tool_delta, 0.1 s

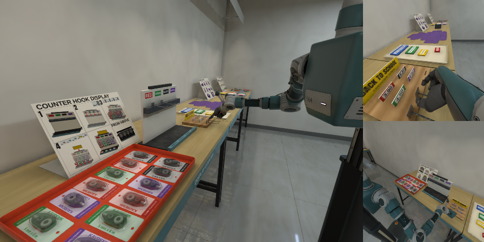R 227 336 1259, -60 75 28, 42 0 91, 20, tips 15 23 124, 15 71 126, 7 44 74, -10 40 66, -21 39 59. Base. Camera 400, 1 28 96, 100 -2 0

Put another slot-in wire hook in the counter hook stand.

R500501516t500500500i500500500m499500500r500500499l500500500 B500500500
